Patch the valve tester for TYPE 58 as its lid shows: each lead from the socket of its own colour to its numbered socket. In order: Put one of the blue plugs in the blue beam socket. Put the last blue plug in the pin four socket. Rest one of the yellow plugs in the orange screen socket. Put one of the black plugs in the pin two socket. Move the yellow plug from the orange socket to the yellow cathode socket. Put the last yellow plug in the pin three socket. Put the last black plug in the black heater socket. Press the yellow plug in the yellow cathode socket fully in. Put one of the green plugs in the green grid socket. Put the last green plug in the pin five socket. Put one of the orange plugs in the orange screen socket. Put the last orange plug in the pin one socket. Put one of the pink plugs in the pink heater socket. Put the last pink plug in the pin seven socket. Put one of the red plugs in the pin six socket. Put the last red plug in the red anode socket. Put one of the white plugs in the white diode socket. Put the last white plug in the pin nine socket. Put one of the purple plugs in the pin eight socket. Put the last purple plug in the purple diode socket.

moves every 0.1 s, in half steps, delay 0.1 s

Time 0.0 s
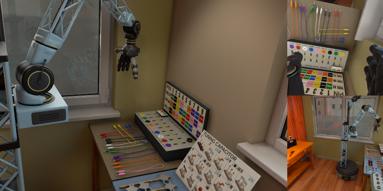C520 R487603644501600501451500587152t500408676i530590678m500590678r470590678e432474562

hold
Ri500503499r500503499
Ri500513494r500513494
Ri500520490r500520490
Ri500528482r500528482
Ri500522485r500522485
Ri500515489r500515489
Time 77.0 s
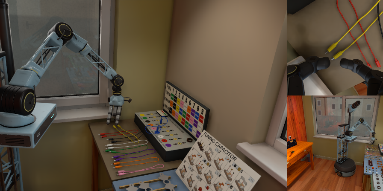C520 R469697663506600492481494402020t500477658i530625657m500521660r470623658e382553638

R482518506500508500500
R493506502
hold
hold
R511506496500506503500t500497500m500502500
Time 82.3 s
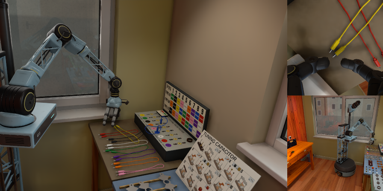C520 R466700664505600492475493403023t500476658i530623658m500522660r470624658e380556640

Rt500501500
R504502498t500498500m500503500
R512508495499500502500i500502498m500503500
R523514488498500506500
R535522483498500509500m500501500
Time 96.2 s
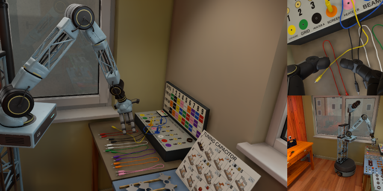C520 R493684633531591527505527404020t500477658i530624658m500520660r470625657e424521579

R424542460484476528500
R414546460473476520500e475510555
R416548454466476513500e465512570
R419546454464478509500e460516579
R424544460465480507500
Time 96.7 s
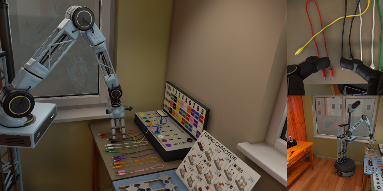C520 R473695621508599513521511403020t500477658i530624658m500521660r470625657e424523583

R437536466471482507500
R455526476478486508500
R473516485486492504500
R489508494
R497502497
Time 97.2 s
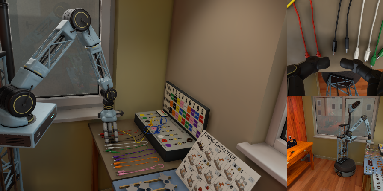C520 R460702615502600494532494405020t500477658i530624658m500521660r470625657e415527599

hold
hold
R507504504497516500500t500497500m500503501
R516510506497536500500t500496500
R525516510497556500500m500503500
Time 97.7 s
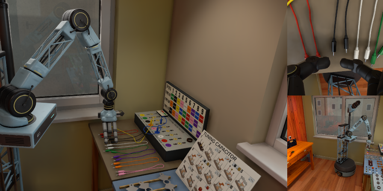C520 R461703615501600493520492402023t500476658i530624658m500522660r470625657e415530602

R531518513497566500500
R531524510496562499500
R525528508496550499500
R513528503498528499500
R504526501498510499500
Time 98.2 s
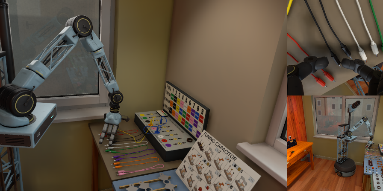C520 R467709617497599490474490404027t500473658i530624658m500524660r470625657e416537611

R500520497
R500514500500500500500t500504500m500498500
R500506500t500507500m500495500
Rt500505501
Rm500495500
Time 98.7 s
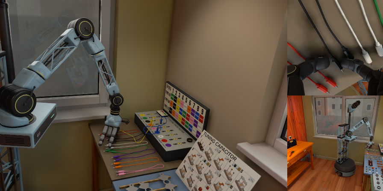C520 R468712618497599490473490404018t500479657i530624658m500520660r470625657e418541613

Rt500502501m500495500
Rt500502501m500495500
Rm500495500
Rt500503500m500499500
Rt500500499m500497498
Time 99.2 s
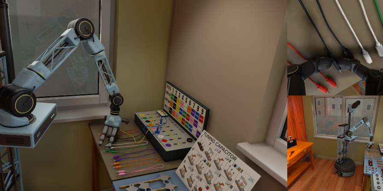C520 R468712618497599490473490404011t500481657i530624658m500515660r470625657e418541613

Rt500501499i500499501m500496497r500498502
Rt500501500i500498502m500494498r500496503
R498500499i500497503m500495499r500496503
R498494499t500502500r500497502
R500486500t500503499i500497502m500496498r500494504
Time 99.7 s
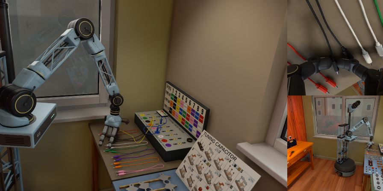C520 R467712617497599490473489404008t500481657i530621660m500513659r470621660e418541613

R500476500t500505499i500498502m500495498r500494505
R501464498i500497502m500495498
R500456497t500505498i500495504m500494498r500495504
R500460500t500506497m500492496r500495503
R499472502t500507497i500495504m500491496
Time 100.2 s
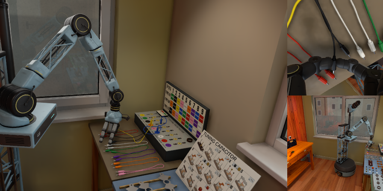C520 R468704617497599490473490404005t500483657i530616664m500511660r470614666e414536611

R500486500m500490495r500497502e498490490
Rt500508496r500497502
Rm500488494r500497502
Rt500509495m500487493r500496502
R502500501
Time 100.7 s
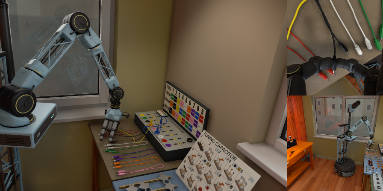C520 R467702617497599490473489404005t500483658i530612667m500512660r470608669e412533609

R509494505506500499500t500510495i500499501m500485492r500497502
R517486511513498500500
R529476519521498499500t500511494m500484491r500497502e528478451
R541468526527498499500t500511493m500483489r500496502
R552460535535496498500e548474417
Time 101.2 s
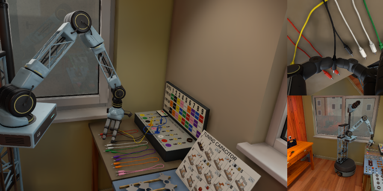C520 R473697622498600503474502403004t500484658i530611668m500512661r470603672e418530600

R562452541543496499500t500512492m500482488r500496502e551476410
R566448542544496497500e551482410
R561454540539496496500t500513491i500498501m500480487r500496502e552490413
R554460535537496497500e552496416
R553460533535498495500t500514491i500498501m500479486r500496502e549498419
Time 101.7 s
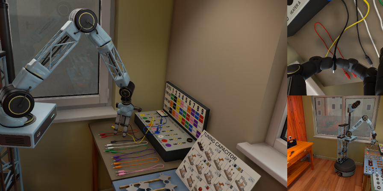C520 R487686632499594533478532408004t500484658i530610669m500512661r470599674e428526583

R559454539531500487500i500496503e540498421
R562450544526502478500i500494503r500497501e529496428
R558454540514506467500e511490446
R547462534501510462500i500499500r500499501e501486462
R532474524491510461500i500496502e500490469
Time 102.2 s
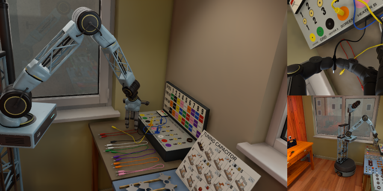C520 R504674643520585549486552416004t500484658i530603672m500512661r470595676e435524565

R523482516485512464500i500494503e512498461
R517486511481512466500e516504472
R521482515476514460500e504504508
R522480518473516454500i500497501r500499500
R519482521470518452500
